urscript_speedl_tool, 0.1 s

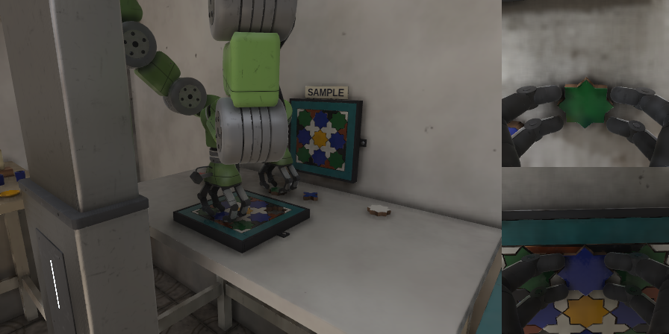R -72 336 782, 0 100 0, -73 0 68, 37, tips 18 -27 131, 18 26 130, -18 26 130, -18 -26 130. L 86 353 1041, 0 100 0, -67 0 75, 47, tips 18 32 131, 18 -31 130, -18 -31 131, -18 31 130. Base. Camera 362, 0 25 97, 100 1 0

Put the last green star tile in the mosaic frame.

speedl(in_tool([0.000, -0.001, 0.009, 0.00, 0.00, 0.00]), a=5) # right
rq_move(209) # right
set_thumb([0.000, 0.000, 0.000]) # right
set_index([0.000, 0.000, 0.000]) # right
set_middle([0.000, 0.009, 0.010]) # right
set_ring([0.000, 0.000, 0.010]) # right
speedl(in_tool([-0.001, 0.000, 0.004, 0.00, 0.00, 0.00]), a=5) # left
rq_move(160) # left
set_thumb([0.000, 0.000, 0.000]) # left
set_index([0.000, 0.000, 0.000]) # left
set_middle([0.000, 0.000, 0.000]) # left
set_ring([0.000, 0.000, 0.000]) # left
set_base([0.000, 0.000, 0.00])
